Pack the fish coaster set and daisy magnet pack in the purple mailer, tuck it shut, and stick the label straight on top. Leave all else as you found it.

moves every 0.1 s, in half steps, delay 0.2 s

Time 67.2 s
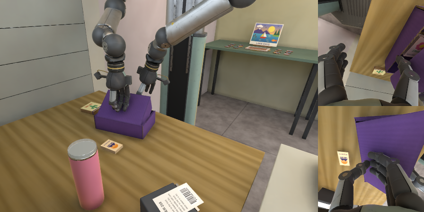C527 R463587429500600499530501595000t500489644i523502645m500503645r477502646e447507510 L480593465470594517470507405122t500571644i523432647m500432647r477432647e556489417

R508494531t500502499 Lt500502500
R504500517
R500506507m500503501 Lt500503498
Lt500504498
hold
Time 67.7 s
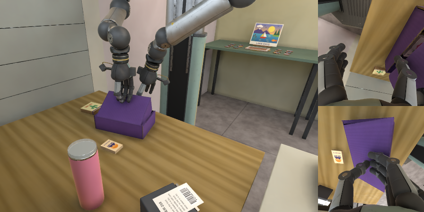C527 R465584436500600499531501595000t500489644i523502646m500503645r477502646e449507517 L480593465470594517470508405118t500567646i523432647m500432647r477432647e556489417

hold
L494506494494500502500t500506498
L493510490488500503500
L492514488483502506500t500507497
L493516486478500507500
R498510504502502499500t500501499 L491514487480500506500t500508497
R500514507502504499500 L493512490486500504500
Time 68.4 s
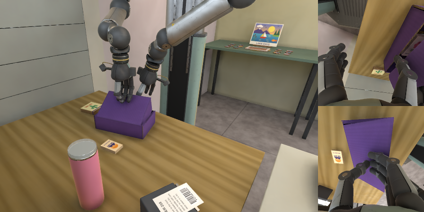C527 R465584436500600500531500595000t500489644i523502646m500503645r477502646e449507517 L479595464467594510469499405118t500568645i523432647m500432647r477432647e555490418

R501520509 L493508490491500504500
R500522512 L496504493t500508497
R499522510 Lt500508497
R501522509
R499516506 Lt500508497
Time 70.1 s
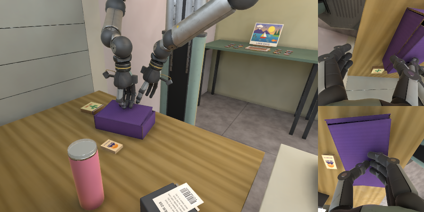C527 R466594439500600499533500594000t500489644i523502645m500504645r477502645e443506517 L486593465463593500468488406090t500556645i523449647m500449647r477449647e562489416

R497516499t500507497i500498499m500499500r500498499 L583482444484510508500t500492500i500512500m500511500r500512500e627474482
R497508499t500510496i500497499m500497499r500497499 L573482433482512509500t500491500i500512500m500512500r500512500e629470493
R497492499m500496499 L557484420480514510500t500490500i500511500m500512500r500512500e623466501
R497474499502502499500t500509497m500496499 L547488407480512510500t500490500i500510500m500511500r500511500e613464508
R493462497500510500500m500494498 L534490402481512508500t500491500i500505500m500505500r500505500e589462502
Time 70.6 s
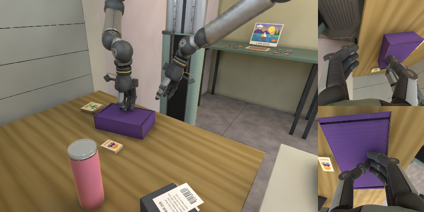C527 R466596440500600500533500594000t500492643i523500645m500505646r477500645e442506517 L508586452456589491461472413063t500546645i523466647m500466647r477466647e591482412

R488460496500522500500 L524494398481512508500t500490500i500504500m500504500r500504500e576462503
R485466495500530500500 L515494395481510508500t500489500e559462500
R483474496500536500500 L515496395483510506500t500499500
R482480498501538502500t500507498m500492498 L512496394483510506500t500496498i500504499m500504499r500503499
R483480496500538500500t500502500i500503501m500496499r500503501 L512496394483510506500t500497500i500501500m500501500r500501500
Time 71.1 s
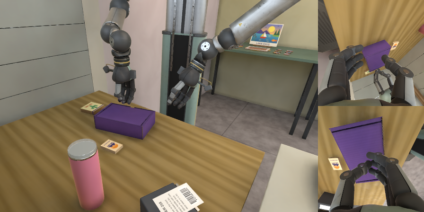C527 R465586440500600500549500587000t500494643i523499644m500507647r477499644e450506523 L515583425448583481455454424041t500533645i523474647m500474647r477474647e604474411

R483480496500538500500t500500501m500497499 L512496394483510506500t500495500
R484482498502538499500 L513496399483508506500t500496500r500499500
R483480496500538500500i500502501r500502501 L513496396482508505500i500501500m500501500r500501500
R483480496500538500500t500501499 L512496397482508505500t500498500i500499500m500499500r500499500e515474490
R482480495500538500500 L511494393482508505500
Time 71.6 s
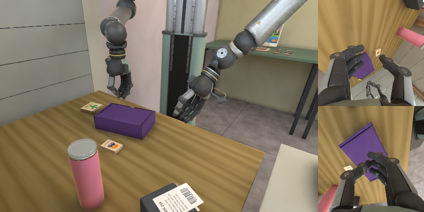C527 R461580440501600500577499564000t500492644i523501645m500507647r477501645e457506525 L519581396441576473452440437036t500529645i523476647m500475647r477475647e607468407

R483480496500538500500 L511496395482510505500i500499500m500499500r500499500
R483480496501538502500 L513496396482508505500t500499500
R483480496501536502500m500497499 L513496399481508503500
R482480495500538500500 L514496393481508503500
R483482496500538500500 L512496397482506505500
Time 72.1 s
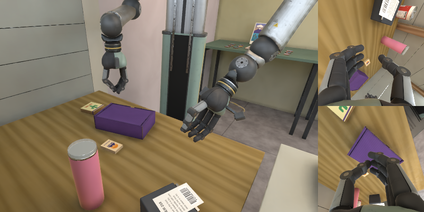C527 R458574440500600500593500536000t500492644i523502646m500507647r477502646e461506526 L522579371435568466451429450035t500527645i523475647m500475647r477475647e604466404

R483482496500538500500 L512496404482506502500
R482480498500536500500 L510496412482506502500
R482480498500538500500m500496499 L506498432487504502500
R483480496500538500500 L504502459493502500500
R483482496500534500500t500502499 L503504479496500501500
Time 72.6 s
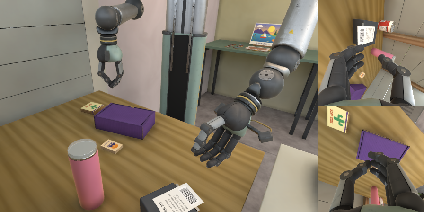C527 R454568439500600500600500501000t500492644i523502646m500507647r477502646e464506527 L526576343430559460450420467035t500527645i523475647m500475647r477475647e597470403

R483484496500532500500
R488490496500524500500 L497504499
R491494497500516500500
R493498497
hold
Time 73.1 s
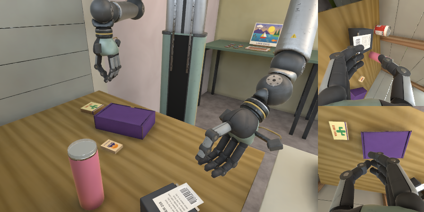C527 R451563439500600499595500470000t500492644i523502646m500506647r477502646e465506526 L527576338430557458451418471035t500527645i523475647m500475647r477475647e595472404

Rt500503499
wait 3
R493504497t500502499 L498506497
R493502497 L499506496
hold
hold
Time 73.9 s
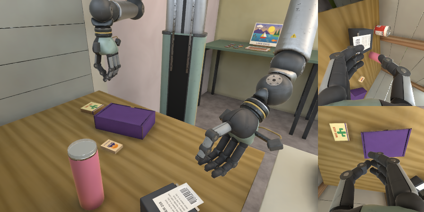C527 R450562439500600500594500467000t500492644i523502646m500506648r477502646e465506526 L527576338430557458451418471035t500527645i523475647m500475647r477475647e594472404

L499504498
hold
R494508499e480504513 L499508498
R494520499e480516513 L499520498e518504498
R496536498e483530511 L496536498e516522499
R496550498e485538510 L496550498e514536503
R495554496e483540511 L499558498e513542506
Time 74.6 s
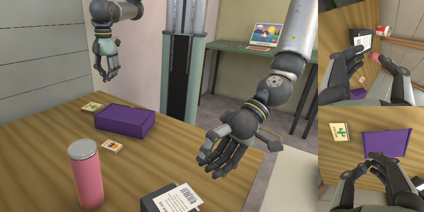C527 R450564439500600500594500467000t500492644i523502646m500506648r477502646e464510526 L527578338430557458451418471035t500527645i523475647m500475647r477475647e594475404

R493550497e486540511 L499552498e517540504
R494542499e486540511 L496544498e522532500
R496542498e486540511 L499544498e522530500
R496542498e486540511 L499542498e523530499
R496532498e488540510 L499532498e530520495
